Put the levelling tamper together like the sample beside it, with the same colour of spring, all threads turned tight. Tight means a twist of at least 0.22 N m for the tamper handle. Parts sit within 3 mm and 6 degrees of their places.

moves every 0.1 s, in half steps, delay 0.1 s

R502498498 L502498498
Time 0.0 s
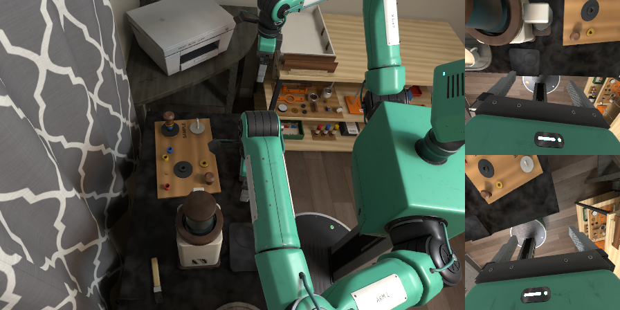C556 R538670448500600500509500600110e619608495 L526682351501600500509500600110e541638261

B500500504
B500500516
B500500532
B500500547
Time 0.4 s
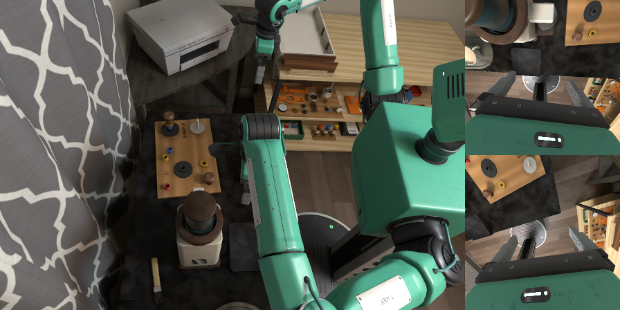C556 R535670445500600500506500600110e616608495 L526682348501600500506500600110e543638259

B500500558
B500500566
B500500570
B500500570
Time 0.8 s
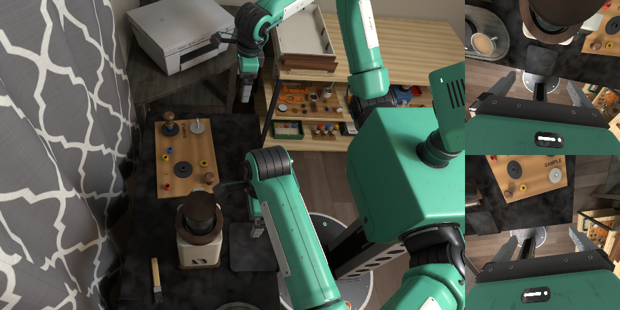C556 R522670422501600500488500599110e594608487 L530682325501600500488500599110e561638242

B500500567
B500500559
B500500548
B500500535
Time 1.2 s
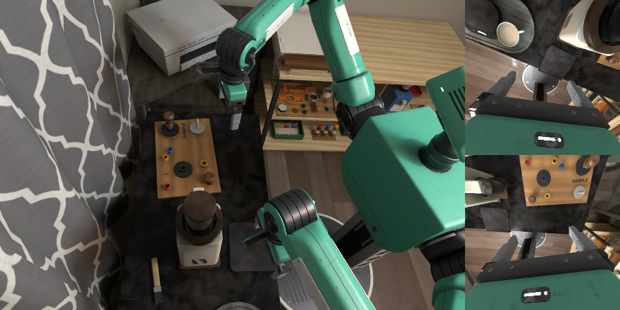C556 R512669397501600500469500595110e569608473 L538682302501600500469500595110e585638227

B500500520
hold
hold
hold
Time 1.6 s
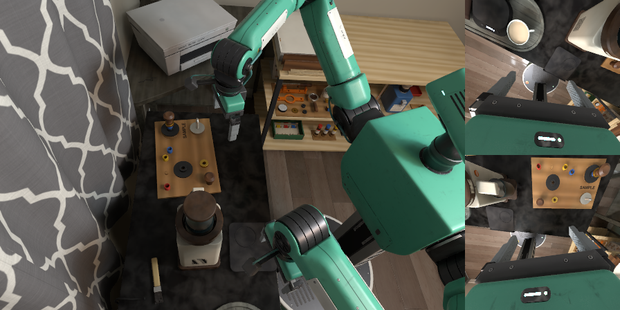C556 R510669390500600500465500594110e562608467 L541682297501600500465500594110e594638223

hold
hold
R496516500500502500460
R486538503500502500460
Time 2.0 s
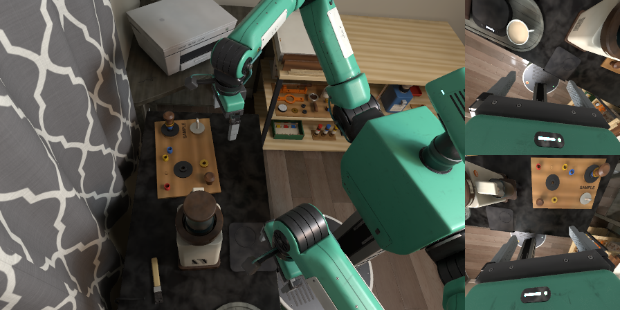C556 R510670390500600500465500594110e562608467 L541682297501600500465500594110e594638223

R474562507500504500460
R468576508500506502467
R464586508500506502500
R464588508500506500500
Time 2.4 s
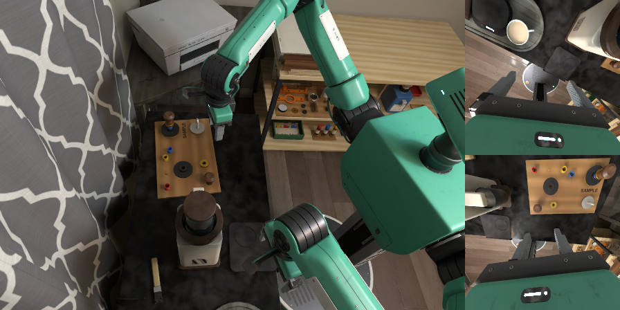C556 R503684391500600500468500595050e557612467 L541682297501600500465500594110e594638223

R464588508500506500500
R464588508500506502500
R462588508500506502500
R462588508500506502500
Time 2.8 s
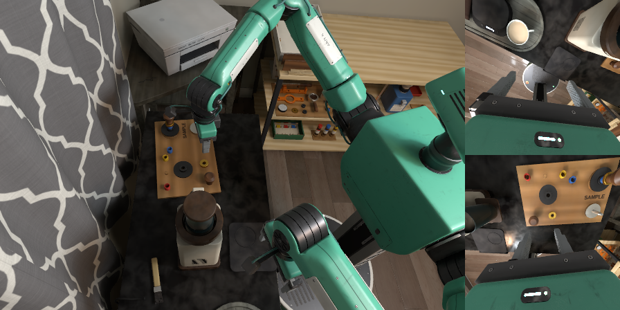C556 R495704393501600500472500596050e549618464 L541682297501600500465500594110e594638223

R464588508500506502500
R464588508500508502500
R464588508500508502500
R464584508500506502500
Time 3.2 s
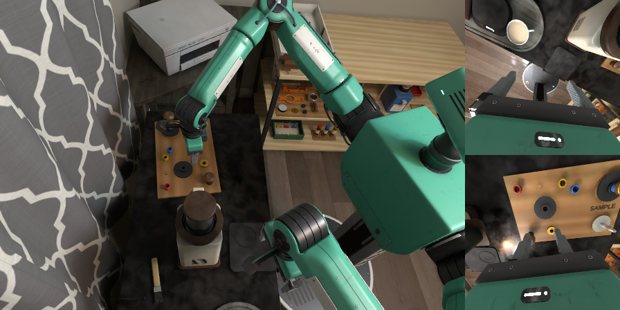C556 R486724395500600500478500597050e540625460 L541682297501600500465500594110e594638223

R470572507500504502500
R476558505500504502500
R484540505
R490524504500502500500
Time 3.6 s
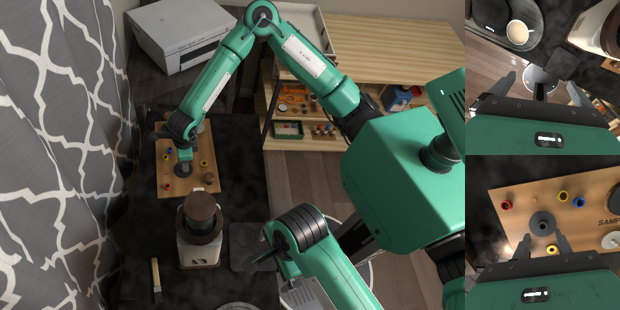C556 R479739397500600500481500598050e533632455 L541682297501600500465500594110e594638223

R496510500
hold
hold
R504498500
hold
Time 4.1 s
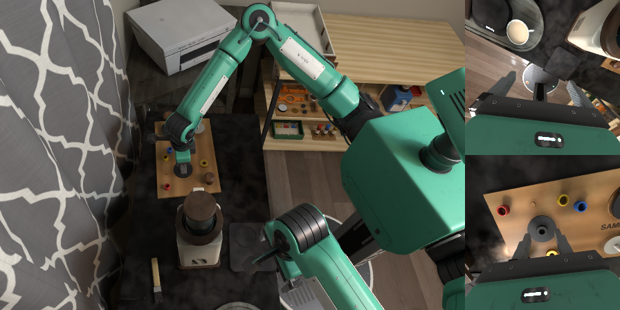C556 R478742397500600500481500598050e531634454 L541682297501600500465500594110e594638223

hold
R504496498
R504494498
hold
hold
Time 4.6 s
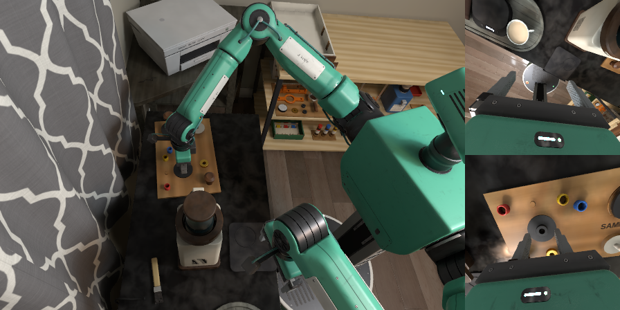C556 R478742397500600500481500598050e531634454 L541682297501600500465500594110e594638223

hold
R502510498
R502522498
R502526498
R502518498
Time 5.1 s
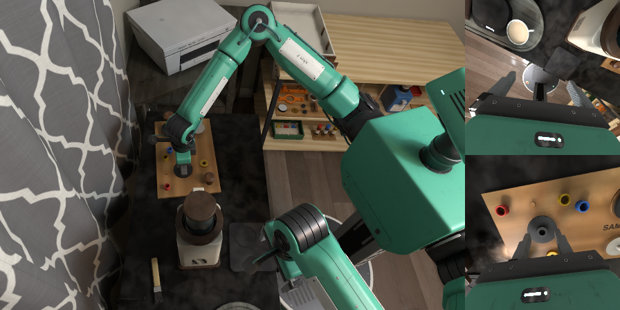C556 R478744397500600500481500598050e530635453 L541682297501600500465500594110e594638223

R504508498
hold
hold
R502498500
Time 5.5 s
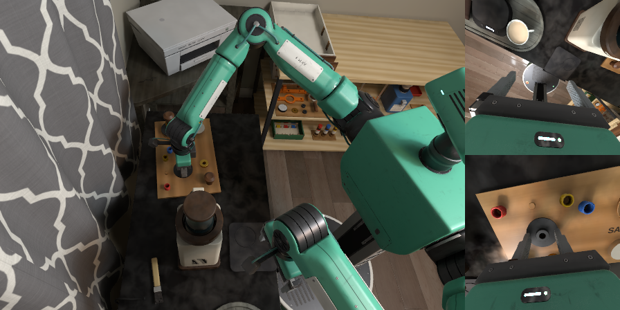C556 R479747396500600500481500598050e529636452 L541682297501600500465500594110e594638223

R502498500502500500470
hold
hold
hold
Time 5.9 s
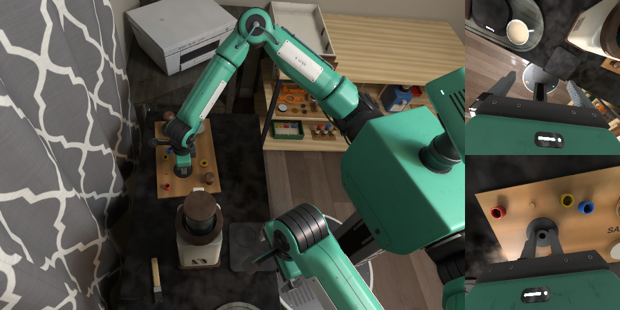C556 R479747397500600501482499598027e529636452 L541682297501600500465500594110e594638223

R502494498
R502478498500506500500
R502458502500516502500
R505440512500524502500
R509432522500530500500
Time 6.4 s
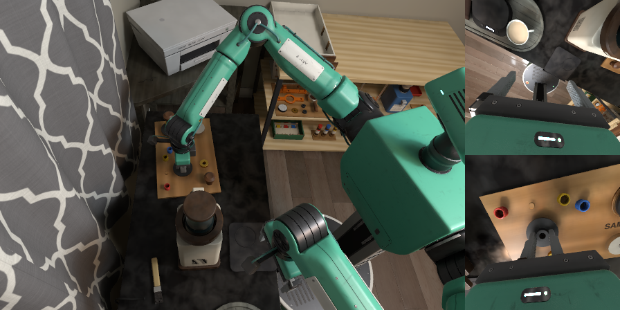C556 R478743397500600501487499599026e530634453 L541682297501600500465500594110e594638223

R512438539500534500500
R514450553500536500500
R515462563500536500500
R517470571500534500500
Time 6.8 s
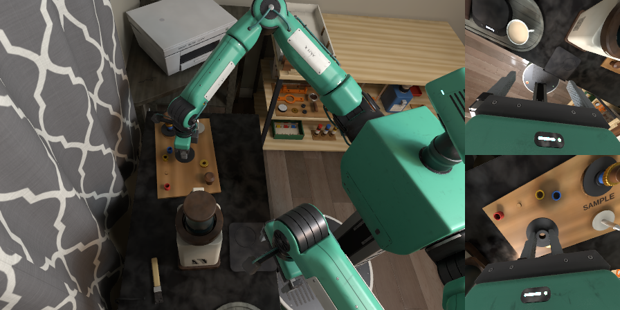C556 R480730405499600501511499599026e538628461 L541682297501600500465500594110e594638223

R520478579500534500500
R522484587500536500500
R522492591500536500500
R522496591502534500500
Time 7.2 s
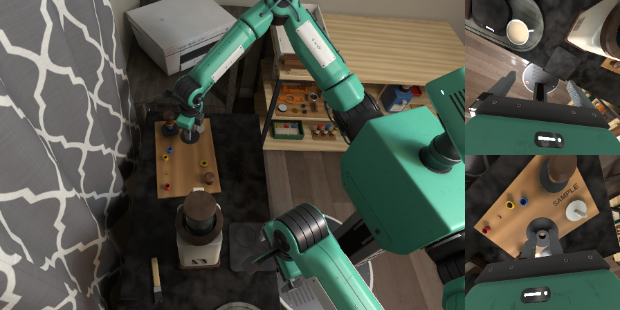C556 R484726422499600500537500593026e549628473 L541682297501600500465500594110e594638223

R520496581502528500500
R519496567502524500500
R514498549502518500500
R509498528500510500500
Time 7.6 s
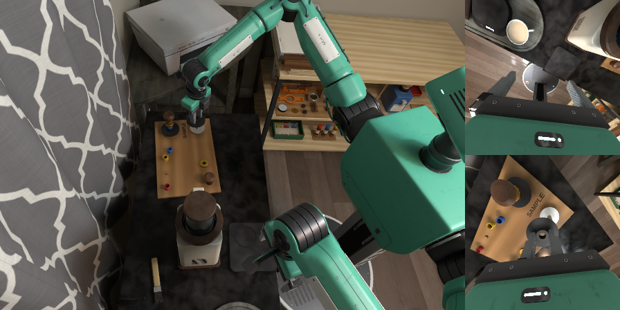C556 R488726439499600500557500582026e560631485 L541682297501600500465500594110e594638223

R505496514500504500500
hold
hold
hold
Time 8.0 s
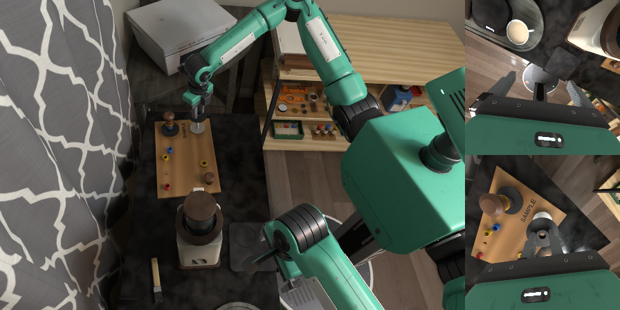C556 R488726444500600500561500580026e562632487 L541682297501600500465500594110e594638223

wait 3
R502510498
R500524500
R500530500
R502528500
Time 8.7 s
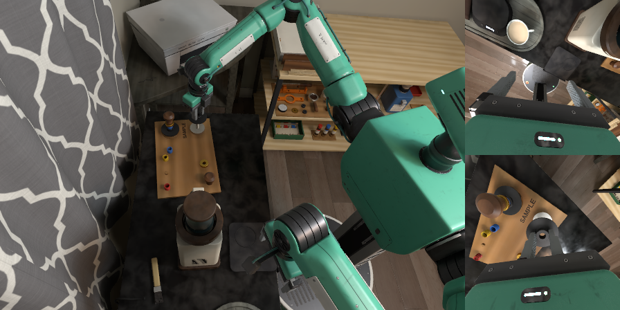C556 R488728444500600501561500580026e561633487 L541682297501600500465500594110e594638223

R504528498
R504532498
R504536498
R502538500
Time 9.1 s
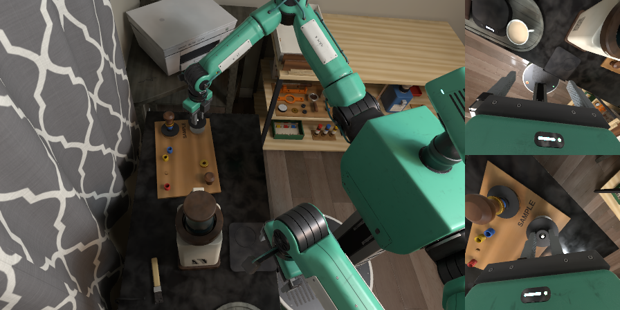C556 R488736444500600501561500580026e558636486 L541682297501600500465500594110e594638223

R502532500
R504524498
R504512498
hold
